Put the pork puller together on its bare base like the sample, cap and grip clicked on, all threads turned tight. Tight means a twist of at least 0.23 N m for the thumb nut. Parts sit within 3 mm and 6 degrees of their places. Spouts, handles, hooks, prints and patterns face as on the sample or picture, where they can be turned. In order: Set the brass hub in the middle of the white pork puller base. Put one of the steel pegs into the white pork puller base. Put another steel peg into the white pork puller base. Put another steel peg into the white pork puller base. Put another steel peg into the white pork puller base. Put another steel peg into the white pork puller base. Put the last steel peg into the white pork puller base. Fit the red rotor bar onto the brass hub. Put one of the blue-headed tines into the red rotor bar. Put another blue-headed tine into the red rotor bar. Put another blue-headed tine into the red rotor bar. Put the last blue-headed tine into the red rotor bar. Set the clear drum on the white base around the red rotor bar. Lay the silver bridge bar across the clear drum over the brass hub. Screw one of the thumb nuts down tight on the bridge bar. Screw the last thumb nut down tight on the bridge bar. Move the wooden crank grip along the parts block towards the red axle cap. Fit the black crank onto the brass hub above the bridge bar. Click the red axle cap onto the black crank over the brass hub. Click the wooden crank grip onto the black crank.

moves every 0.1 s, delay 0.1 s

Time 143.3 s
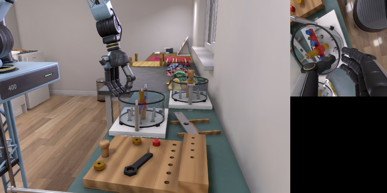C517 R477566494519597488418523552019t500477676i530519678m500520678r470519678e417399463

R523476490501490502500t500488500i500512500m500511500r500512500
R530480487502490503500t500488500i500512500m500512500r500512500
R533482485502489504500m500509500r500509500
R538484483501488504500
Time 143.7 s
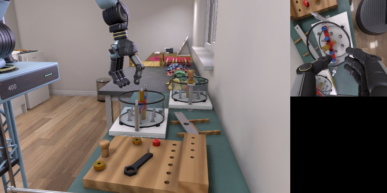C517 R488556489517598493410518540045t500465676i530533678m500533678r470533678e417397452

R544486481501487504500
R550491479501486504500
R554496476501485504500
R556503476501484504500
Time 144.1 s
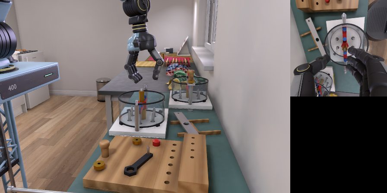C517 R507550481511599497403511521052t500461676i530536678m500536678r470536678e428404439

R556512476501485504500
R552524478501486503500
R546535481500487503500
R537543484500489502500
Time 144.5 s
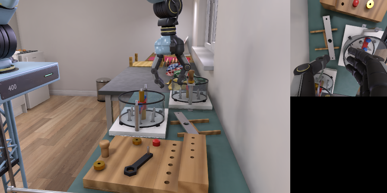C517 R531558471504600500400504498052t500461676i530536678m500536678r470536678e449420428

R526548489500493501500
R515547493499496500500
R508541498
R503531500500499499500
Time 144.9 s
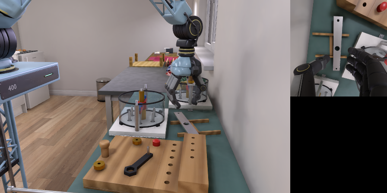C517 R541578466501600500401501488052t500461676i530536678m500536678r470536678e462435425

R500520500
R500511500
hold
hold
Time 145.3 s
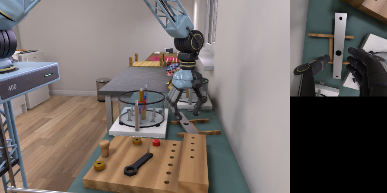C517 R542586466501600500401501488052t500461676i530536678m500536678r470536678e465439425

hold
hold
hold
R499506500
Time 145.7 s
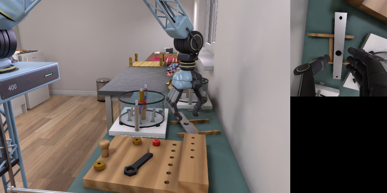C517 R542586466501600500401502488052t500461676i530536678m500536678r470536678e465439425

R499513500t500502500i500498500m500498500r500498500
R500519500500501500500t500506500i500495500m500495500r500495500
R500520500
R500518500t500506500i500495500m500495500r500495500
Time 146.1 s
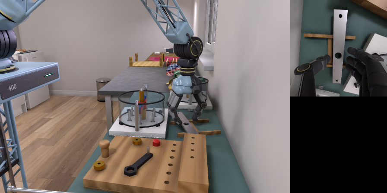C517 R541593466501600500401501489044t500465676i530533678m500533678r470533678e468443426

R500513500t500506500i500495500m500495500r500495500
R500507500t500506500i500495500m500495500r500495500
Rt500502500i500495500m500495500r500495500
Rt500499500i500495500m500495500r500495500
